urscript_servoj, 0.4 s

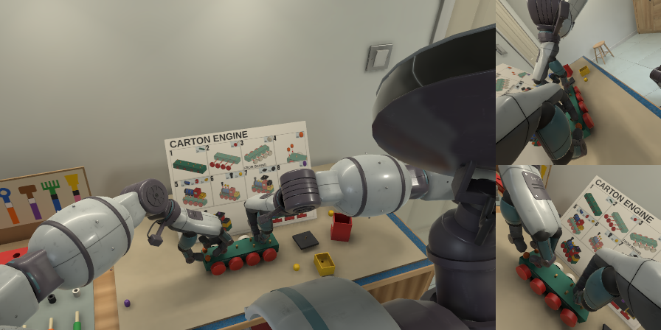R joints 97 34 -83 121 37 -82 72, 645 31 67, 0 0 -100, 97 24 0, 0, tips 19 49 153, 25 63 154, 9 56 79. L joints 96 60 -80 108 109 -55 -53, 629 177 54, 0 -8 -100, -2 100 -8, 10, tips 24 -37 133, 26 -79 135, 8 -55 90. Torso joints 418. Base. Camera -66 326 822, 78 -28 -56, -33 -94 2
servoj([1.6963, 0.6016, -1.4559, 2.1059, 0.6461, -1.4300, 1.2602]) # right
rq_move(255) # right
set_thumb([0.019, 0.049, 0.153]) # right
set_index([0.025, 0.063, 0.154]) # right
set_middle([0.009, 0.056, 0.079]) # right
servoj([1.6703, 1.0513, -1.3935, 1.8797, 1.9013, -0.9606, -0.9326]) # left
rq_move(235) # left
set_thumb([0.024, -0.037, 0.133]) # left
set_index([0.026, -0.079, 0.135]) # left
set_middle([0.008, -0.055, 0.090]) # left
set_torso([0.418])
set_base([0.000, 0.000, 0.0000])

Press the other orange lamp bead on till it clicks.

servoj([1.6954, 0.6008, -1.4577, 2.1033, 0.6462, -1.4296, 1.2590]) # right
set_thumb([0.023, 0.058, 0.150]) # right
set_index([0.026, 0.055, 0.152]) # right
set_middle([0.009, 0.056, 0.078]) # right
servoj([1.6811, 1.0586, -1.3805, 1.8896, 1.9080, -0.9781, -0.9205]) # left
set_middle([0.009, -0.054, 0.092]) # left
set_base([0.000, 0.000, -0.0001])
